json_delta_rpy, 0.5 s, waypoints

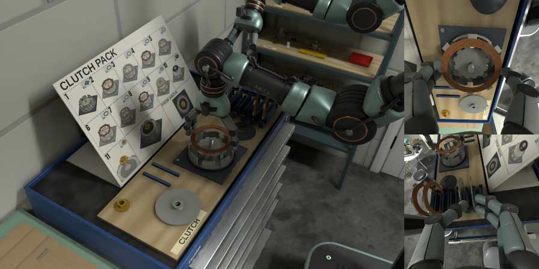R 615 -114 143, 6 71 -70, 98 -18 -9, 12, tips 0 -16 146, 12 14 147, -12 14 146. L 570 192 82, 0 -1 -100, -99 13 0, 112, tips 0 66 146, 12 -61 147, -12 -65 146. Base. Camera 302 886 757, 29 -69 -67, -92 -40 1

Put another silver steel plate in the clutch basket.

{"right": {"position": {"x": -0.8, "y": -1.0, "z": -18.2}, "rotation": {"roll": -1.0, "pitch": -5.2, "yaw": 2.9}, "thumb": {"thumb_x": 0.0, "thumb_y": 0.0, "thumb_z": 0.1}, "index": {"index_x": 0.0, "index_y": -0.1, "index_z": 0.0}, "middle": {"middle_x": 0.0, "middle_y": 0.1, "middle_z": 0.0}}, "left": {"position": {"x": 0.2, "y": 0.0, "z": -5.1}, "rotation": {"roll": 0.0, "pitch": -0.2, "yaw": 0.0}, "grip": 0.77, "thumb": {"thumb_x": 0.0, "thumb_y": -12.5, "thumb_z": 2.2}, "index": {"index_x": 0.0, "index_y": 7.3, "index_z": 1.1}, "middle": {"middle_x": 0.0, "middle_y": 12.4, "middle_z": 2.0}}, "base": {"forward": 0.0, "left": 0.2, "turn_left": 0.0}}
